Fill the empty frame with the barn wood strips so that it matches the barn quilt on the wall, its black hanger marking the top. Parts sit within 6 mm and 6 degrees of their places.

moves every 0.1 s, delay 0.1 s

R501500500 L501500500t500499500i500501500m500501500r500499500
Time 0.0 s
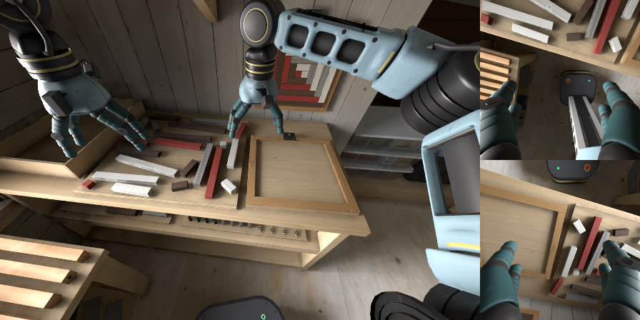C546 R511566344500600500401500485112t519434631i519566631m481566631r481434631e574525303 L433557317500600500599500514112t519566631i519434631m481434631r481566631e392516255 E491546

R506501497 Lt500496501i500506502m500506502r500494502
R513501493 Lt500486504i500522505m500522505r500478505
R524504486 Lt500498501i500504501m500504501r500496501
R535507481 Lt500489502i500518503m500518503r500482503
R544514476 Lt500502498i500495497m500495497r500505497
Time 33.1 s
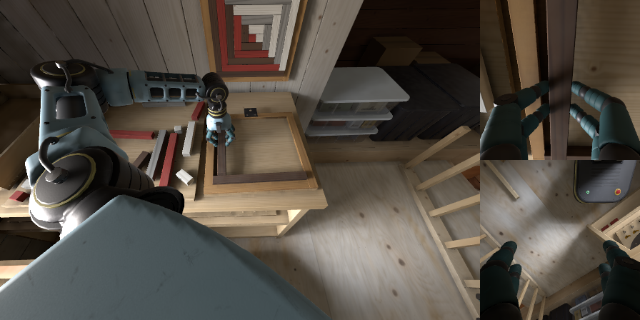C555 R608586228500600500421500562112t519434631i519566631m481566631r481434631e602552154 L482625361500600500600500506024t519520630i519480631m481480631r481520631e416550327 E538555

L499510500
L499506500
L499503500501500500500
hold
hold
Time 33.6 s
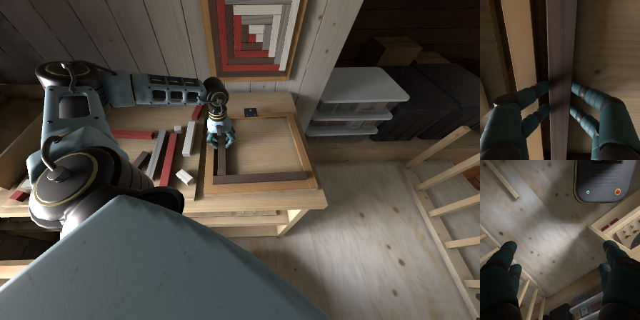C555 R608586228500600500421500562112t519434631i519566631m481566631r481434631e602552154 L482628361500600500600500506024t518521630i519480631m481480631r481520631e417550328 E538555

hold
L501499499t500495499i500510497m500510497r500490497
L501499499500500501500t500499500i500501500m500500501r500501500
L502497499500500508500t500502500i500498500m500498500r500502500
Re501500500 L500495499499500515500t500503500i500497500m500497500r500503500e524493515
L496495499499500514500
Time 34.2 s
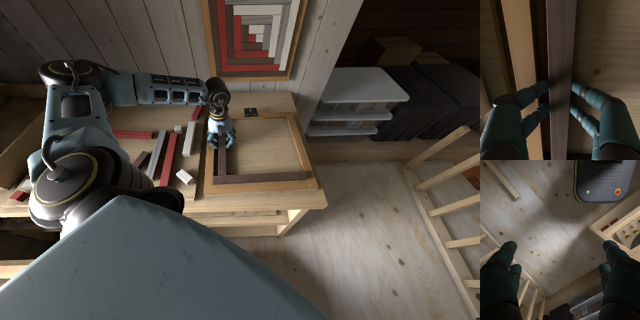C555 R608586228500600500421500562112t519434631i519566631m481566631r481434631e602552154 L483628361493600500600507506029t519523631i519478631m481478631r481523631e420550330 E538555

L490496499
L487498499i500498500m500498500r500502500
L486500498500500501500
L489500499
L492500499
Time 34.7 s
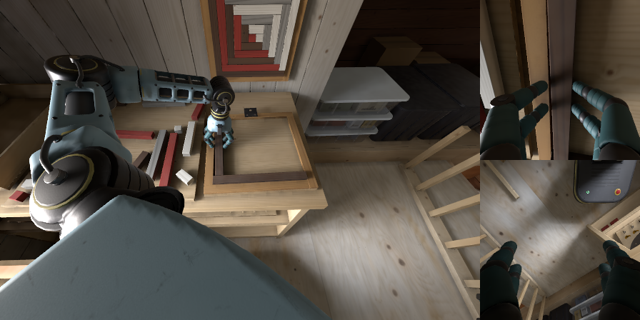C555 R608586228500600500421500562112t519434631i519566631m481566631r481434631e602552154 L479627361486599499599514506033t519524631i519476631m481475631r481525631e421549330 E538555

hold
hold
hold
L501499500
L503496500t500498500
L502489500t500498499
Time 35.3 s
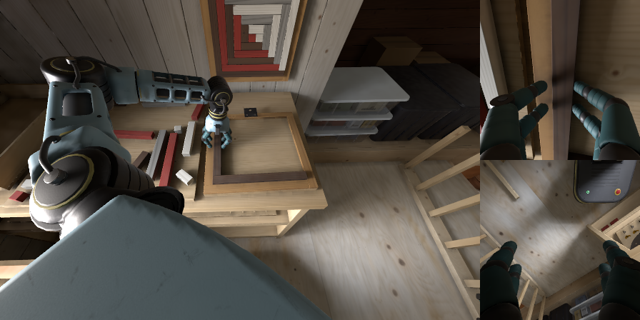C555 R608586228500600500421500562112t519434631i519566631m481566631r481434631e601552154 L477627361486599499599514506034t519525631i519475631m481475631r481526631e419549330 E538555

L499481499500499499500t500498499
L486475496500497498500t500500499
L471474493501493496500t500504501i500497500m500497500r500502500
L453481490501488495500
L441488488501483494500e450519449
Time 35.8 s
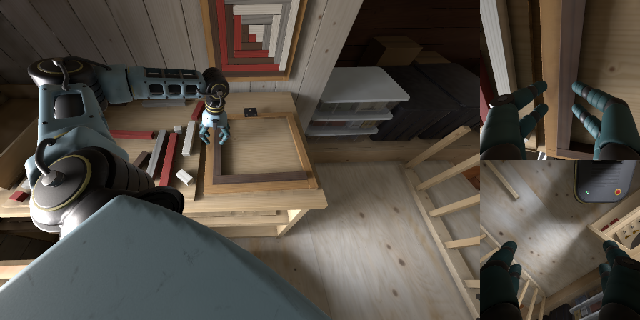C555 R608586228500600500421500562112t519434631i519566631m481566631r481434631e601552154 L474620360488599499599512509033t519524630i519475631m481475631r481526631e414549326 E538555

L434495487501479493500t500502500e452526441
L431498486501478494500i500499500
L431500485501477494500
L431501485501477496500
L431501485501477498500e481517441
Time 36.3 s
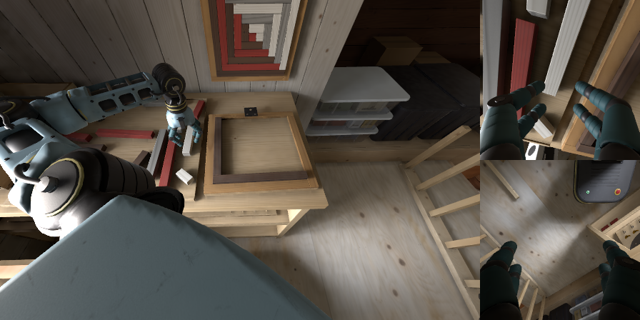C555 R608585228500600500421500562112t519434631i519566631m481566631r481434631e602552155 L446616355499600500592501539040t519528631i519472631m481472631r481528631e393559297 E538555

L430500485501477500500e487514445
L430500485500477501500e491511450
L430500485500477501500e495508456
L431500485499477501500e497505461
L431500486500478501500e499504466
